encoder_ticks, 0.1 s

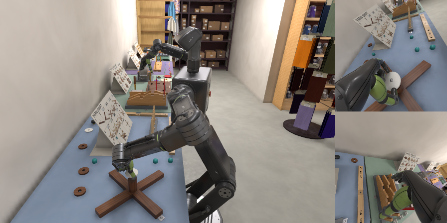R joints 129 81 -104 111 -106 88 -128, 440 -436 374, 1 0 -100, 90 -43 0, 96, tips 15 -12 123, 21 106 124, 4 106 125, -13 107 122, -28 104 102. L joints 68 114 -101 119 129 -47 -63, 210 394 120, -21 -17 -96, -70 71 3, 31, tips 16 -15 109, 16 -77 108, 6 -45 63, -10 -43 56, -22 -41 51. Torso joints 464. Base. Camera -132 1087 772, 23 -88 -42, -97 -26 1
3512,2974,868,3308,844,3052,591,96,15,-12,123,21,106,124,4,106,125,-13,107,122,-28,104,102,2823,3344,905,3398,3512,1508,1336,31,16,-15,109,16,-77,108,6,-45,63,-10,-43,56,-22,-41,51,464,0,0,2048

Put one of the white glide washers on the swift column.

3512,2974,868,3308,844,3052,591,96,15,-12,123,21,106,124,4,106,125,-13,107,122,-28,104,102,2822,3338,896,3394,3512,1516,1329,16,16,-26,107,17,-68,105,6,-45,63,-11,-43,56,-21,-41,52,464,0,0,2048
